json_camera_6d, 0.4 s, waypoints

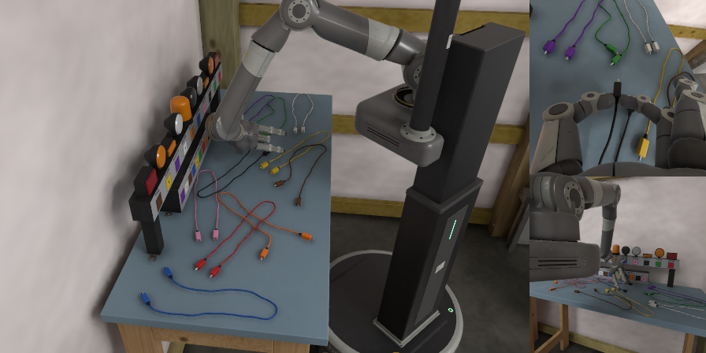R -33 -127 1640, 34 9 94, 94 6 -35, 6, tips 0 -17 158, 30 100 175, 0 12 160, -30 99 175. Base. Camera 1778, 0 -80 -60
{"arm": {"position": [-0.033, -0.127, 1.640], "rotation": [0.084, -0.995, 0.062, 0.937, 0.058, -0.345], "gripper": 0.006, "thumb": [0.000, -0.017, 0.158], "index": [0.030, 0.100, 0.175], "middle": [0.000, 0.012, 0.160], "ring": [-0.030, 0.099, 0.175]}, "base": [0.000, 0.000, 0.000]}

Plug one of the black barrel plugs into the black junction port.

{"arm": {"position": [-0.037, -0.131, 1.640], "rotation": [0.062, -0.995, 0.072, 0.947, 0.035, -0.320], "gripper": 0.000, "thumb": [0.000, -0.007, 0.153], "index": [0.030, 0.099, 0.175], "middle": [0.000, -0.003, 0.151], "ring": [-0.030, 0.095, 0.177]}, "base": [0.000, 0.000, 0.000]}
